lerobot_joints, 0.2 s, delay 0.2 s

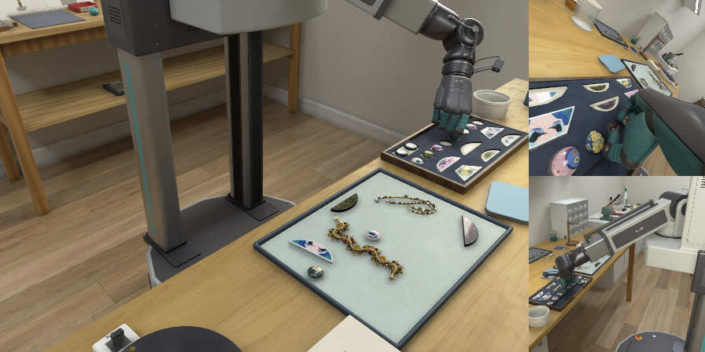R joints -39 65 70 -40 -75 112, 511 218 765, 2 -3 -100, 51 -86 4, 6, tips 18 29 104, 18 66 105, 7 36 86, -9 31 78, -18 32 69. Torso joints 697. Base. Camera 895 -716 1234, -62 57 -53, 67 74 0
{"j1.pos": -38.7, "j2.pos": 64.6, "j3.pos": 70.4, "j4.pos": -40.2, "j5.pos": -75.2, "j6.pos": 112.1, "grip.pos": 7, "thumb_x.pos": 18.1, "thumb_y.pos": 29.5, "thumb_z.pos": 104.2, "index_x.pos": 17.7, "index_y.pos": 65.9, "index_z.pos": 105.1, "middle_x.pos": 6.7, "middle_y.pos": 36.0, "middle_z.pos": 86.2, "ring_x.pos": -8.7, "ring_y.pos": 30.8, "ring_z.pos": 78.1, "little_x.pos": -17.8, "little_y.pos": 32.0, "little_z.pos": 69.4, "t1.pos": 696.8, "forward.pos": 0.0, "left.pos": 0.0, "turn_left.pos": 0.0}

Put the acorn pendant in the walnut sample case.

{"j1.pos": -35.4, "j2.pos": 68.5, "j3.pos": 61.2, "j4.pos": -37.4, "j5.pos": -83.6, "j6.pos": 116.5, "grip.pos": 10, "thumb_x.pos": 17.1, "thumb_y.pos": 28.1, "thumb_z.pos": 104.1, "index_x.pos": 17.7, "index_y.pos": 67.9, "index_z.pos": 105.1, "middle_x.pos": 6.7, "middle_y.pos": 36.2, "middle_z.pos": 86.5, "ring_x.pos": -8.8, "ring_y.pos": 30.7, "ring_z.pos": 77.6, "little_x.pos": -17.7, "little_y.pos": 32.2, "little_z.pos": 70.4, "t1.pos": 696.8, "forward.pos": 0.1, "left.pos": 0.1, "turn_left.pos": 0.0}
